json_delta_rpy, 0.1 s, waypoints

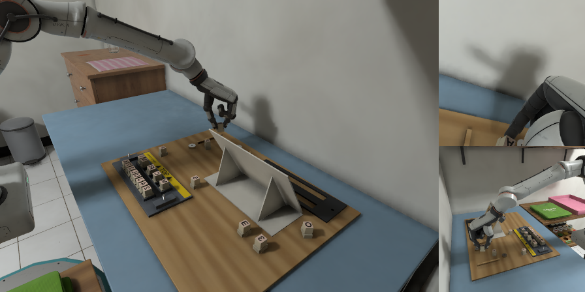R 826 -73 95, 1 1 -100, 93 -37 1, 5, tips 21 46 176, 22 83 178, 9 62 99, -14 57 88, -30 57 79. Base. Camera 295 -806 511, 51 71 -49, 81 -58 0

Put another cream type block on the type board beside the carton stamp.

{"arm": {"position": {"x": -54.3, "y": -13.5, "z": 1.1}, "rotation": {"roll": -0.4, "pitch": 0.7, "yaw": -27.8}, "grip": 0.00, "thumb": {"thumb_x": 0.9, "thumb_y": 12.3, "thumb_z": -3.5}, "index": {"index_x": 2.0, "index_y": -12.1, "index_z": -3.8}, "middle": {"middle_x": 0.1, "middle_y": -0.1, "middle_z": -5.5}, "ring": {"ring_x": 0.1, "ring_y": 1.0, "ring_z": -5.2}, "little": {"little_x": 0.1, "little_y": 1.3, "little_z": -4.0}}, "base": {"forward": -0.1, "left": 0.3, "turn_left": 0.0}}
